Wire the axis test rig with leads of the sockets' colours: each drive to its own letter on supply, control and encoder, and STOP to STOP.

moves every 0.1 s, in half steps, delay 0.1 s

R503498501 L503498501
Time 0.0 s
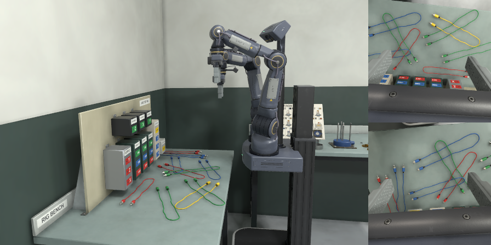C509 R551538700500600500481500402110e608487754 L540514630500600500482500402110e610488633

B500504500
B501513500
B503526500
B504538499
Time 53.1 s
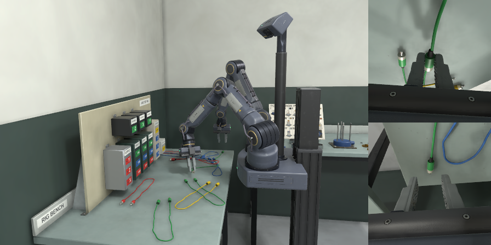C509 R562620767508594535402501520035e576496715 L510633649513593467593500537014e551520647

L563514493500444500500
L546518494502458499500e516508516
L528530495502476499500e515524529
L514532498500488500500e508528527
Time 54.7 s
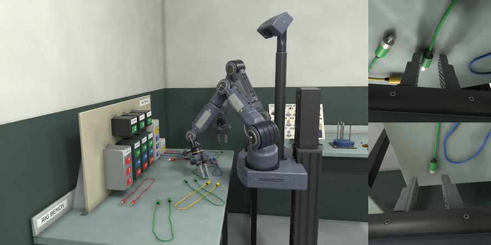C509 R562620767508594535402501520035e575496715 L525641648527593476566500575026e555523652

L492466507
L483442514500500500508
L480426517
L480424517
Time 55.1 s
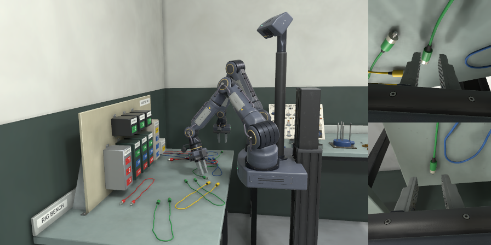C509 R562620767508594535402501520035e575496715 L523634649527593476566500575026e557520651

L481432514
L488454508
L495478504
L500494500
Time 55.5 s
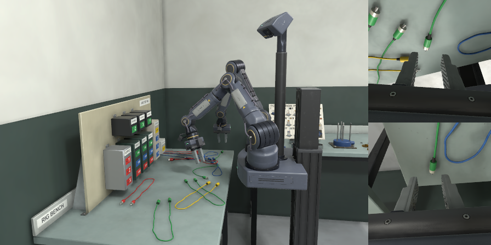C509 R562620767508594535402501520035e575496715 L519621653527593476566500575034e559515647

hold
hold
hold
hold
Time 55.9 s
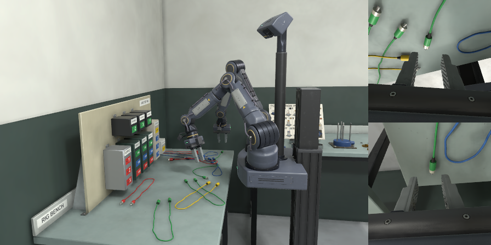C509 R562620767508594535402501520035e575496715 L518620653527593476566500575034e560515647

hold
hold
hold
hold
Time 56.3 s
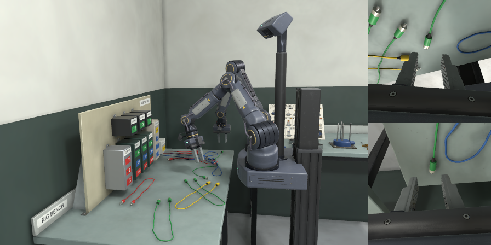C509 R562620767508594535402501520035e575496715 L519620653527593476566500575034e560515647

hold
hold
hold
hold
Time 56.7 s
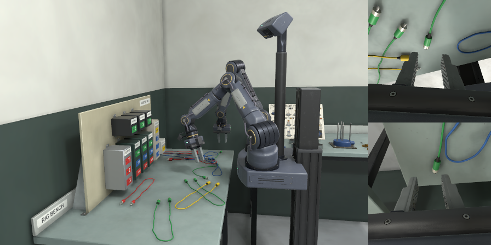C509 R562620767508594535402501520035e575496715 L519620653527593476566500575034e560515647

hold
hold
hold
hold
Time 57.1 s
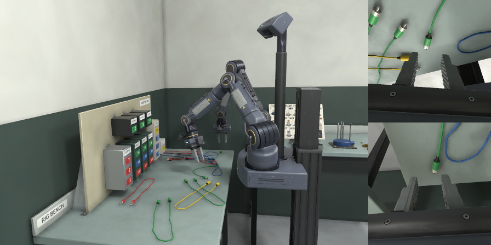C509 R562620767508594535402501520035e575496715 L519620653527593476566500575034e560515647

hold
hold
hold
hold
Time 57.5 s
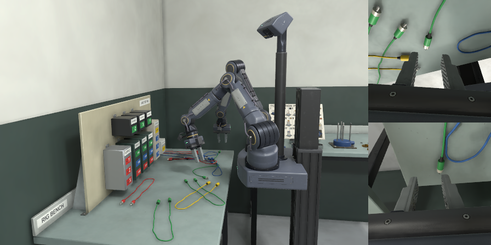C509 R562620767508594535402501520035e575496715 L519620653527593476566500575034e560515647

hold
hold
hold
hold
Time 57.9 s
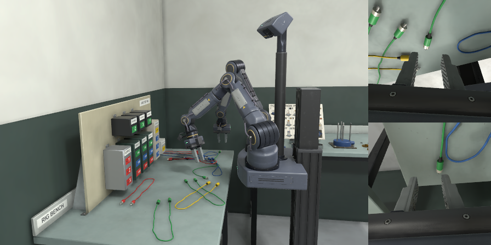C509 R562620767508594535402501520035e575496715 L519620653527593476566500575034e560515647

hold
hold
hold
hold
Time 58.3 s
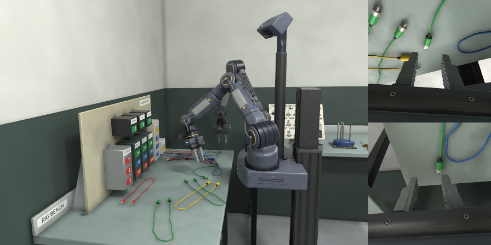C509 R562620767508594535402501520035e575496715 L519620653527593476566500575034e560515647

hold
hold
hold
hold
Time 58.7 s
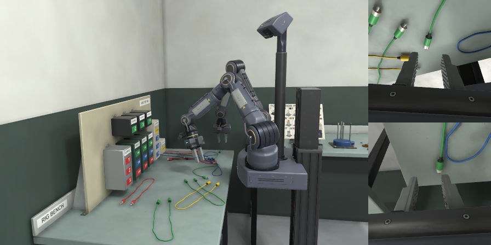C509 R562620767508594535402501520035e575496715 L519620653527593476566500575034e560515647

hold
hold
hold
hold
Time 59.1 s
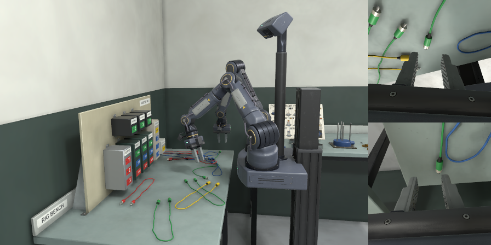C509 R562620767508594535402501520035e575496715 L519620653527593476566500575034e560515647

hold
hold
hold
hold
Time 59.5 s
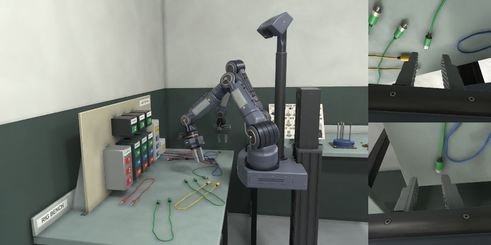C509 R562620767508594535402501520035e575496715 L519620653527593476566500575034e560515647

hold
hold
hold
hold
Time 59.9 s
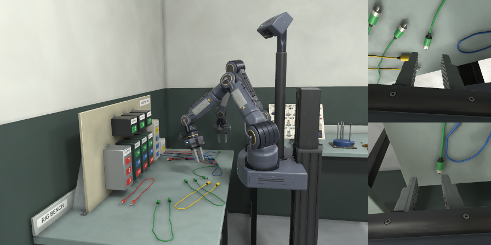C509 R562620767508594535402501520035e575496715 L519620653527593476566500575034e560515647

hold
hold
hold
hold
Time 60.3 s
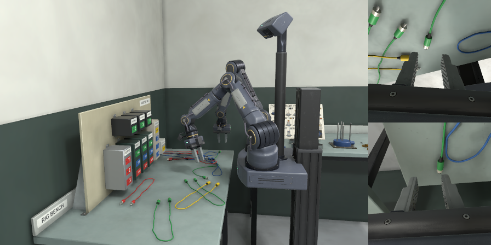C509 R562620767508594535402501520035e575496715 L519620653527593476566500575034e560515647

hold
hold
hold
hold
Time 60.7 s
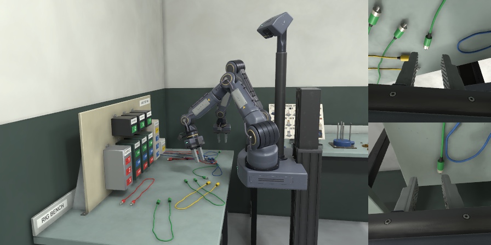C509 R562620767508594535402501520035e575496715 L519620653527593476566500575034e560515647

hold
hold
hold
hold
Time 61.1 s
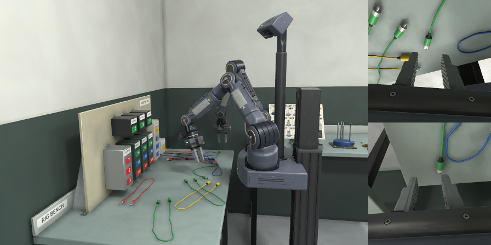C509 R562620767508594535402501520035e575496715 L519620653527593476566500575034e560515647

hold
hold
hold
hold
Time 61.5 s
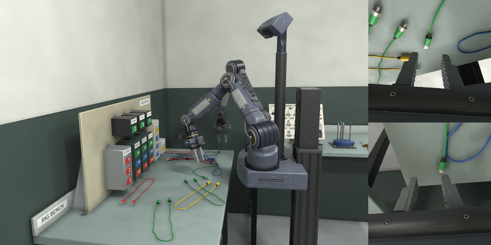C509 R562620767508594535402501520035e575496715 L519620653527593476566500575034e560515647

hold
hold
hold
hold
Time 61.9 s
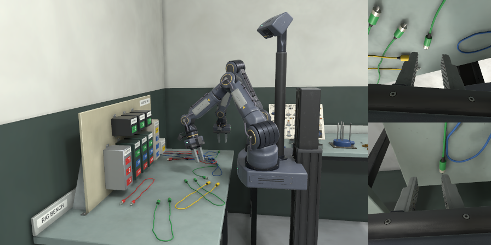C509 R562620767508594535402501520035e575496715 L519620653527593476566500575034e560515647

hold
hold
hold
hold
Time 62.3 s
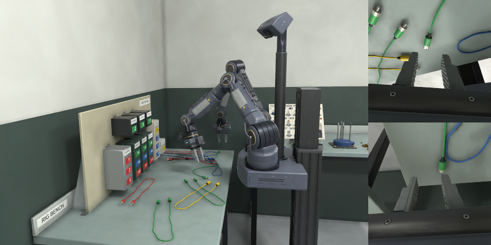C509 R562620767508594535402501520035e575496715 L519620653527593476566500575034e560515647

hold
hold
hold
hold
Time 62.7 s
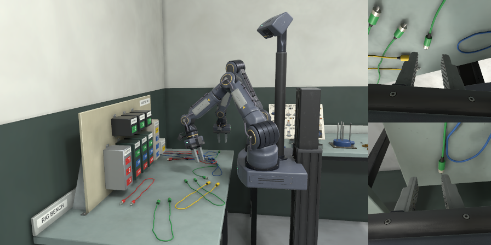C509 R562620767508594535402501520035e575496715 L519620653527593476566500575034e560515647

hold
hold
hold
hold
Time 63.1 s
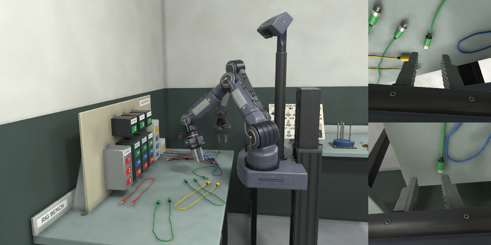C509 R562620767508594535402501520035e575496715 L519620653527593476566500575034e560515647

hold
hold
hold
hold
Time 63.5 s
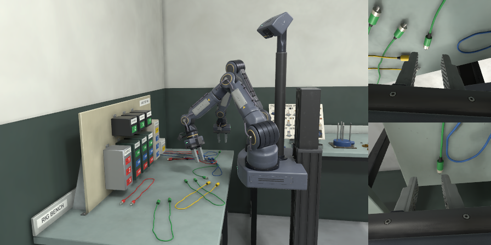C509 R562620767508594535402501520035e575496715 L519620653527593476566500575034e560515647

hold
hold
hold
hold
